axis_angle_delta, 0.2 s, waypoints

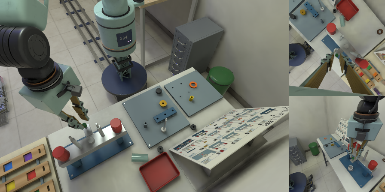R 773 -480 194, 5 5 -100, 64 -77 0, 26. Base. Camera 1126 -412 764, -48 28 -83, 51 86 0

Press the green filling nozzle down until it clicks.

position: 0.0 0.1 -0.9; rotation: -0.67 0.74 -0.01 3.9
base: 0.0 0.0 0.0
